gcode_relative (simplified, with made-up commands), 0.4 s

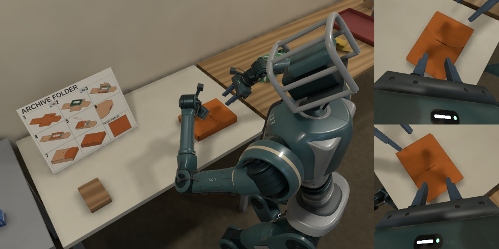R 440 -218 119, 51 35 -78, 71 -68 17, 44. L 488 -74 116, 16 -60 -79, -98 -2 -19, 42. Base. Camera -117 800 1098, 44 -56 -70, -81 -59 -3

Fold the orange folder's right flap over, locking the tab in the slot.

T1 G91 G1 X-4.7 Y-2.8 Z4.6 A0.0 B0.0 C0.0 S60.7
T2 G91 G1 X-0.9 Y5.0 Z5.0 A0.0 B0.0 C0.0 S61.7
